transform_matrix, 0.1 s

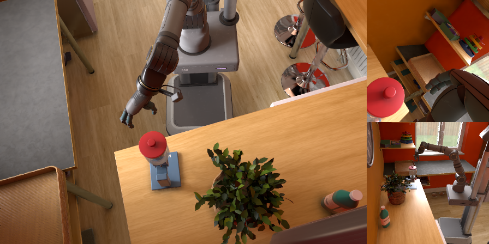R 541 -144 359, 2 1 -100, 50 -87 0, 62, tips 13 2 104, 17 76 105, 3 76 105. Camera 894 36 1124, -40 -7 -91, 0 100 -8
matrix: 0.867 0.498 0.022 0.541 0.498 -0.867 0.008 -0.144 0.023 0.004 -1.000 0.359; gripper: 0.062; thumb: 0.013 0.002 0.104; index: 0.017 0.076 0.105; middle: 0.003 0.076 0.105

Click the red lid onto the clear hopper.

done
